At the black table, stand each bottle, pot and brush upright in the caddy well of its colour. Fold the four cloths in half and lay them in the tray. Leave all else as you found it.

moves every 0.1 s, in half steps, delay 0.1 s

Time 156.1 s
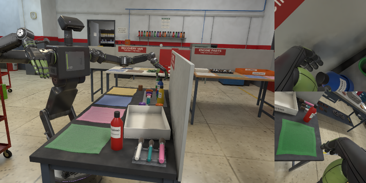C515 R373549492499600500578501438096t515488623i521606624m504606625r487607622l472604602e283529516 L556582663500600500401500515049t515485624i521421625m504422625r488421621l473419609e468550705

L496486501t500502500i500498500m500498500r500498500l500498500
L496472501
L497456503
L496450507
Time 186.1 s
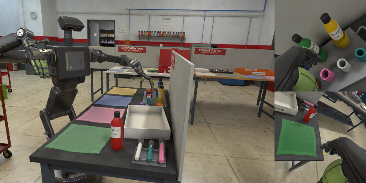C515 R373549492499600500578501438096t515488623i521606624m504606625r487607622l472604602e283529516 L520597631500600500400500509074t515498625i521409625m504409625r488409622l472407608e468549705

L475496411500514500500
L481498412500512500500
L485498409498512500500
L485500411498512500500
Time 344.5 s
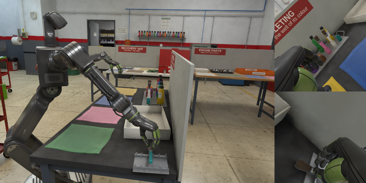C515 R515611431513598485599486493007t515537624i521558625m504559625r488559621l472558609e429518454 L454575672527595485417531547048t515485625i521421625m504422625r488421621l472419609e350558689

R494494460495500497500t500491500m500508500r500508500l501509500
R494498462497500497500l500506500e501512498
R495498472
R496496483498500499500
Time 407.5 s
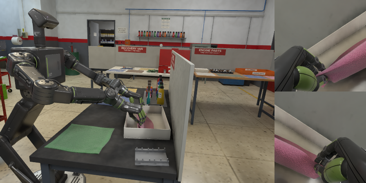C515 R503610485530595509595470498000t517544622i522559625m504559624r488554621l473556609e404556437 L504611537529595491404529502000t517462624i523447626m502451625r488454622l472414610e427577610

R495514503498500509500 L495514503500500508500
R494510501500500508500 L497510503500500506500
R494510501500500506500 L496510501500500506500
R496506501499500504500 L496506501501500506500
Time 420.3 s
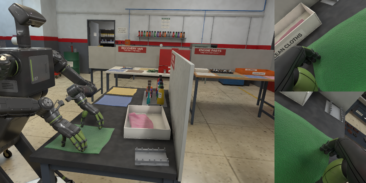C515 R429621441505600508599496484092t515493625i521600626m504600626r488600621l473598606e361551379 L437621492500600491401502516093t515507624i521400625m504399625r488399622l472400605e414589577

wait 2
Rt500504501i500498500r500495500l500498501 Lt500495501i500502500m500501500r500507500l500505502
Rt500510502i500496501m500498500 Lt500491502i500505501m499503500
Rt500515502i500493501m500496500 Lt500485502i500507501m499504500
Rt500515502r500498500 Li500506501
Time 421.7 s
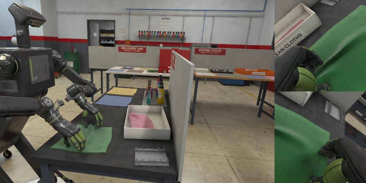C515 R429620441505600508599496484062t516513625i521589626m504591625r488592621l473593607e362550379 L436621492500600491401502516046t516478624i521420626m504413625r488414622l473413609e414589576

Rt499486497 Lt499501500r500508500l500507500
Rt500502500i500498500m500499500r500494500l500494502 Lt499503500i500501500m500503500r500503500l500503500
Rt500515502i500494501m500497500 Lt499509501i500494500m500496500r500494500l500495501
Rt501525502i500490501m500496500 Lt499515501i500488500m500491500r500487500l500488500
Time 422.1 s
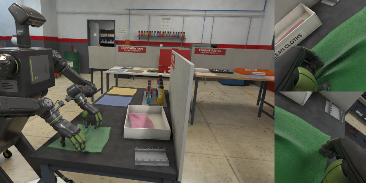C515 R429621441505600508599496484081t515495623i521592625m504590625r488592621l473593608e362550379 L437621492501600491401502516041t516478623i521425625m504421625r488426622l473424609e414589577

Rt501526500i500490500m500495499r500498500 Lt499517501i500487500m500489501r500486500l500487499
Rt501519500r500498500l500498500 Lt499517500m500491500
Rt500510499i500495499m500494500r500493500l500494500 Lt499514500m500496500l500496499
Rt499504499i500495499m500492500r500489500l500490500 Lt499511499m500498500
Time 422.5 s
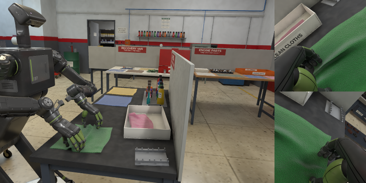C515 R428621441505600508599496484050t516518624i521581626m504586625r488586621l473588609e362550379 L437621492501600491401502516065t515492624i521412625m504411625r488411622l472410609e414589576

Rt499501499r500490500l500490500 Lr500499500
Rt499499500i500499500r500495500l500495500 Lt500495500i500502500m500501500r500505500l500505501
Rt499494501i500505501m500503501r500504500l500504501 Lt500485501i500505500m500503500
Rt499488501i500510501m500508501r500510500l500509500 Lt501476500i500510500m500505500
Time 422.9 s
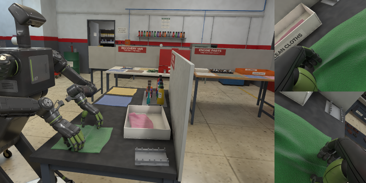C515 R429621441505600508599496484042t516520623i521576625m504578625r488576621l473577609e362550379 L437621492501600491401502516075t515501624i521411625m504410625r488411622l472410609e414589577

Rt499486500i500510500m500509500r500512500l501509500 Lt501475499i500510500m500506500
Rt499486500m500507500 Lt501482499m500506500r500504500l500503500
Rt499488500l500503500 Li500506500m500507500r500508500l500508500
Rt499490500m500501500l499503499 Lt500498500m500507500r500510500l500510500
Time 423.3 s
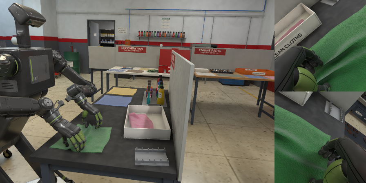C515 R429621441506600508599496484061t516510624i521587625m504587625r488587622l473587610e362550379 L436621492500600491401502516044t516477624i521422625m504415625r488416622l472414610e414589576

Lt499501500m500506500r500509500l500508500
Rt498495500 Li500502499m500505500r500507500l500506500
Rt499504500i500498500m500499500r500494500l500496500 Lt499503501i500501500m500502501r500503500l500502500
Rt500513500i500495500m500498500l500496500 Lt499508501i500496500m500498500r500495500l500495500
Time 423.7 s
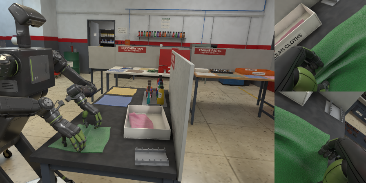C515 R429621441505600508599496484070t515503624i521587625m504588625r488588621l473588610e362550379 L437621492501600491401502516037t516476623i521426625m504422625r488427622l472425610e414589577

Rt500520500i500491500m500496500l500497499 Lt499514501i500490500m500493500r500488500l500488500
Rt501523499i500490500m500495500 Lt499516501i500489500m500492500r500488500l501490500
Rt500516499m500494500r500496500l499499498 Lt499515500m500492500r500491500
Rt500508499i500495500m500493500r500493500l499495499 Lt499513500m500495500l500497499
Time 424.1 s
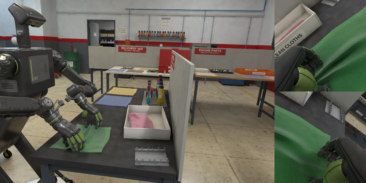C515 R428621441505600508599496484050t516517624i521579625m504585625r488582621l473582610e362550379 L437621492501600491401502516050t516483624i521418625m504418625r488418622l472416610e414589577

Rt499501500i500496500m500493500r500491500l500492500 Lt499511500m500498500
Rt499499501r500492500l500493500 Lt499509500
Rt499498501m500496500r500494500l500495500 Lm500500501l500499500
Rm500497500r500496500l500496500
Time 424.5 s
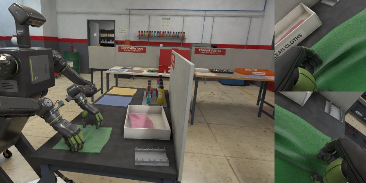C515 R429621441506600508599496484036t516525623i521573625m504577625r488574622l473575609e362550379 L437621492500600491401502516065t515494624i521415625m504414625r488414622l472413609e414589576

Ri500499500m500497500r500497500l500497500 Lt500500501i500501500r500504500l500503500
Rr500497500l500497500 Lt500492500i500503500m500501500r500506500l500505500
Lt500487500i500506500m500502500
R496500501t499497500r500499500l500499500 Lt501483499i500507500m500504499
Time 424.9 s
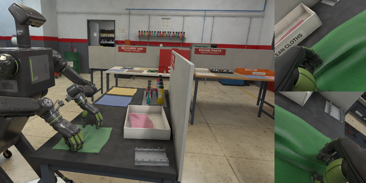C515 R429621441506600508599496484033t516525624i521572625m504574625r488569621l472571609e362550379 L437621492500600491401502516066t515496624i521415625m504414625r488417622l472415609e414589576

R496492501r500502500l500502500 Li500506500m500504500r500502500l500502500
R500488502t499492500i500505500m500504500r500509500l500509500 Lt500492500i500504500m500505500r500504500l500505500
R507490502t500492500i500506500m500505500r500511500l500510500 Li500503500m500505500r500506500l500506500
R511494501t500488500i500511500m500510500r500512500l501511500 Lr500506500l500506500
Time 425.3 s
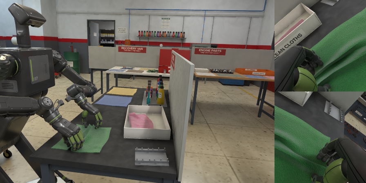C515 R429620441505600508599496484037t515521624i521573625m504574625r488571622l472573609e361550379 L436621492500600491401502516047t516482624i521423625m504418625r488421622l472419609e414589576

R515496500500500502500r500509500 Lt499500500i500502500m500503500r500505500l500504500
R515498500l501504500 Lm500502500l500503500
R511498501l500503500 Lm500502500r500502500l500502500
R507498502 Ll500502500
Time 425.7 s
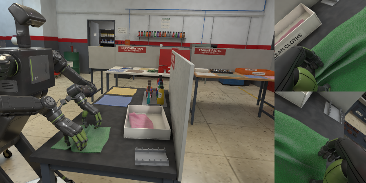C515 R431619441505600508599497484058t515510624i521583625m504584625r488583622l473584609e363550380 L436621492501600491401502516043t516482624i521425625m504422625r488428622l472425609e414589577

Lr500501500
R500498502 Lt499500500
Lr500501500
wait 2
R499502502 Lt499501501
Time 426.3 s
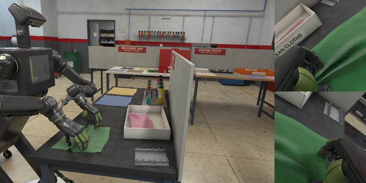C515 R433619441505600508599497484059t515509624i521584625m504584625r488584622l473586609e364550380 L437621492501600491401502516043t516482624i521425625m504423625r488429622l472427609e414589577

R499508502
R499510502
R499508502 Ll500501500
Rt500500501 Li500501500m500501500r500501500
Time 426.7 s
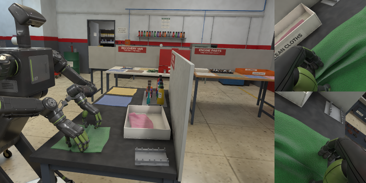C515 R433621441505600508599497484059t514509624i521584625m504584625r488584622l473586609e364550380 L437621492501600491401502516043t516482624i521425625m504423625r488430622l472427609e414589577

Lt499501500
R498504500
Rt501500500 Lt499500500
R498504500500500500500r500497500l500497500 Lt499499500i500501500m500501500
Rt501507500i500496500m500498500r500494500l500494500 Lt500494499i500503499m500503500
Rt501514499i500493500m500496500 Lt500491499i500505499
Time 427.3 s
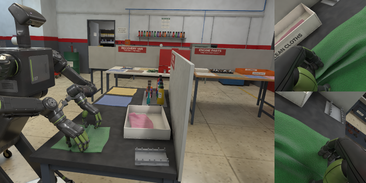C515 R433621441504600508599497484059t515510624i521584625m504584625r488584622l473585609e364550380 L436621492500600491401502516042t516482624i521426625m504424625r488431622l472428609e414589576

R498504500t501518498i500491499m500495499 Lm500503500l501501500
Rt501518497i500490499m500494499r500496500l500497500 Lt500493499i500504500m500503500r500501500l501502500
R498504500t501510499m500493500r500494500l500494500 Lt500494499i500504500m500503500r500503500l500503500
Rt500502500r500493500l500493500 Lt499498500i500502500l500503500
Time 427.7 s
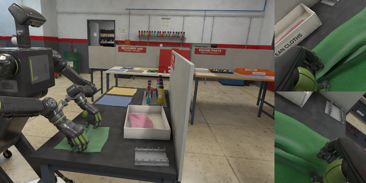C515 R433621441504600508599497484037t516525623i521574625m504579624r488578622l473580609e364550380 L436621492501600491401502516030t516474623i521431624m504427625r488431622l473429609e414589577

Rt500498501m500496500r500494500l500494500 Lt499501500r500503500l500503500
Rt499497501m500497500r500495500l500495500 Lt499502501m500501501r500502500
Rt499496501r500498500l500498500 Lt499503501i500499501
Rt499493501i500502501m500501501r500502500l500502500 Lt499504502i500498501r500498500l500498500
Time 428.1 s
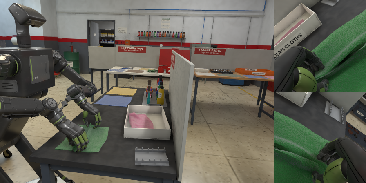C515 R433621441505600508599496484029t516528623i521571624m504574624r488570622l473572609e364550380 L437621492501600491401503516025t516472623i521433624m504429624r488434622l472432609e414589577

Rt499490501i500505501m500503501r500507500l500507500 Lt499505502i500497501m500500501r500495500l500495500
Rt499490501i500506501m500504501r500508500l500508500 Lt499505501i500497500r500494500l500494500
Rt500491501 Lt499506501i500497500
Rt500492501m499504501 Lt499507501m499499500
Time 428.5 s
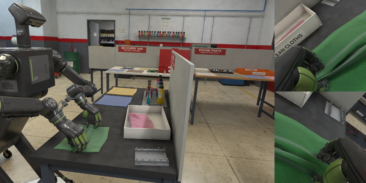C515 R433621441505600508599497484038t515522623i521575625m504575625r488575622l473577609e364550380 L437621492501600491401503516027t516472624i521431625m504430625r488430622l472428609e414589577

Rt500493501 Lt499507501
Rt500493501 Lt499507501
Rt500502500i500498500m500499500r500494500l500494500 Lt499503500i500502500m500501500r500502500l500502500
Rt500509499i500496499m500497499 Lt500498500i500501500r500506500l500506500
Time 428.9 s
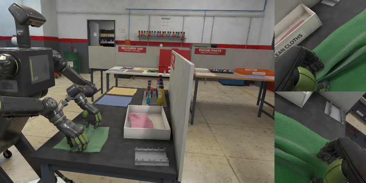C515 R433621441505600508599497484046t515516624i521577626m504577625r488578622l473579609e364550380 L437621492501600491401502516031t515475624i521429625m504429625r488428622l472427609e414589577

Rt501518497i500492499m500495499 Lt500492498i500504499m500502499
Rt502526494i500488498m500493499 Lt501485496i500507498m500503499
Rt502527492i500486497m501492498r500498500l500498500 Lt502478493i500511497m500506498
Ri500488497m501492499r500495500l500496500 L499504502500500498500t502480494i500510498
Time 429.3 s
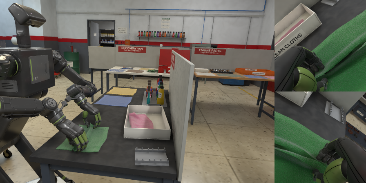C515 R433621441505600508599497484018t516536621i521567624m504572624r488572622l472573609e364550380 L437621492501600491401502516018t516466622i521434624m504431624r488434622l472432609e414589577

Rt500509497i500492498m500493499r500494500l500494500 Lt501482494i500509498m501507499r500501500l500501500
Rt500502501i500495500r500494500l500494500 Li500508498r500502500l500502500
Rm500497500r500495500l500495500 Lt500486494i499510497m501508499r500503500l500503500
R498502500500500498500t499502500i500495499m500497500r500496500l500496500 Lt500488495r500503500l500503500
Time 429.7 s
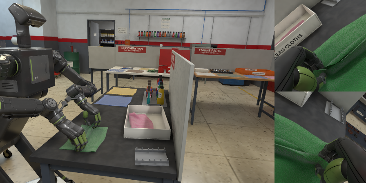C515 R433621441505600508599497484005t517544619i521562624m504565623r488565621l472567609e364551380 L437621492502600491401504516007t518457620i521437624m504433624r488436622l472434609e414589577

Rt500504499i500493498m500496500r500496500l500496500 Lt500486494i499511497m500508498r500503500l500503500
Rt499503499 Lm500508498
Rt500510496i499490497m500495499 L497504503500500500500t501484493i500512497m500509498r500502500l500502500
Rt500511496i499490497m500495499l500499500 Lt501483492i500513496m500509497
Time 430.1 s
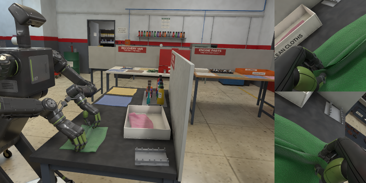C515 R433621441506599508599495485004t517544620i521562624m504563624r488561622l472563609e364551380 L437621492502600491401504516006t517457620i520438624m504435625r488439622l472437609e414589577

Rt501514494i499488496m500494499r500499500 Lm500509497r500502500l500502500
Rt501515494i500487496r500498500l500499500 Lt501482492i499514496m500509497
R496504501t501515493i500486496m500494498l500498500 L497506503500500500500
Rt501516492i500485495m501493498r500498500 Lm501510497
R496504501498500500500r500497500l500498500 Lt501481491i500514495r500501500l500501500
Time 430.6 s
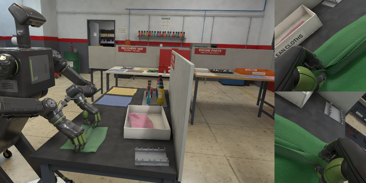C515 R433621441506599508599495485002t517545620i521562625m504562624r488560622l472561609e364551380 L437621492503599490401505516005t517457621i520439625m503436625r488441622l472439609e414589577

Rt501517492i499485495 Lt501480491r500502500
R497504503500500500500m500493498 Li500515495l500502500
hold
Ri499484495l500499500 Lm500510496
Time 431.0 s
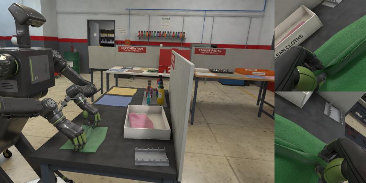C515 R433621441507599508599494485002t517545620i521562625m505561624r488558622l472560609e364551380 L437621492504599490401505516005t517457621i521439625m504436625r488442622l472440609e414589577

Ri499484494m500492497r500499500 Lt501480490m500511496
Rt501518491
Ri500483494
Lt501479490r499501500
R496502501 L497502503i499516494
R496494501r500499500l501499500 L497494505
R498486500t501519491 L497486505l500501500
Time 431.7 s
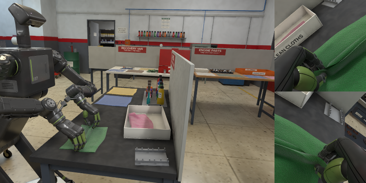C515 R433621441507599508599495485002t517544621i521561625m504561625r488557622l472559609e363551380 L436621492503599490401505516004t518457621i521439625m504438625r487444622l472441609e414589577

R499476502 L497478505m501509497
R499468502m500492497r500499500 L499470502
R499464502l500499500 L500464502500498498500e514486492
R501462504500498498500m500491497 L501462504r500501500e516484490
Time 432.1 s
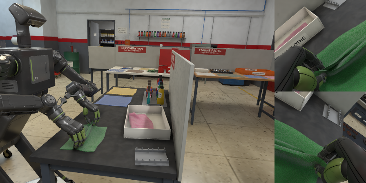C515 R433616441506599508599495485002t517544621i522561625m504561625r488556622l473558609e363549380 L437616492503600491401504515003t518457622i521439625m504439625r487444622l472442609e415588576

R503462503500496498500t501520491 L501462504500498498500m500509496e514486490
R503460503500496498500i499483494 L503460503500496498500t501478489i499517494
R501460504500496498500i499482493r500499500 L503460505500496498500
R503460503500496498500t501520490m501491496l500499500 L501460506500496498500
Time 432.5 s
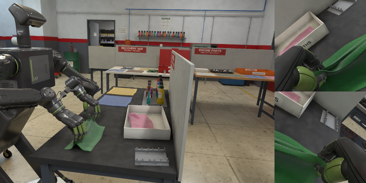C515 R434608441508599508599493487001t518545621i522562626m504560626r488555622l473557609e362546379 L437608493505599490401506513003t517457622i520438625m503439625r487445622l472442609e418585574

R503462503i498481493m501490496 L501462504500496498500l501501500
R501462504500496498500r500499500 L501464504
R501464504t501521490 L503464505500498498500
R501468504 L503468505500496498500
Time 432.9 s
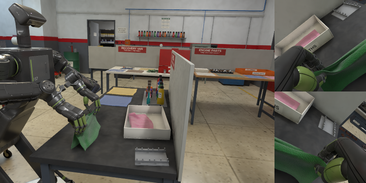C515 R434600441509599508599492490001t517544621i521561626m504560626r488554622l473556609e361544378 L438600493506599490401507511003t517457622i520439625m503439625r487445622l473443609e420583572

R501472504500498498500 L501472504
R501474504500496498500r500499500l500499500 L501474504501498498500
R501478504i499480492 L501478504
R501480504 L499482504500498498500
